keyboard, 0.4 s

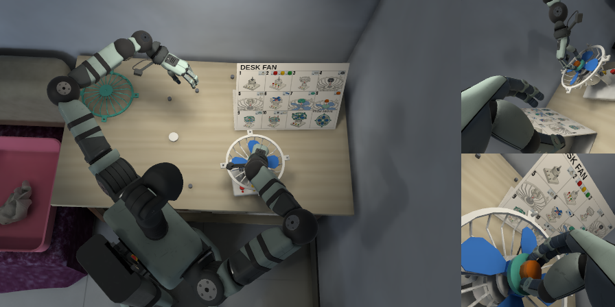R 161 1400 530, 1 100 1, 29 -1 96, 21, tips 10 22 104, 20 54 105, 5 57 105, -8 37 47. L -86 1268 755, 36 92 -15, -84 39 38, 53, tips 12 -6 104, 20 -72 105, 5 -72 105, -8 -34 55. Base. Camera 1580, 5 93 37, 100 -5 0

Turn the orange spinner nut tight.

R> d1 x15 L> d1 x1
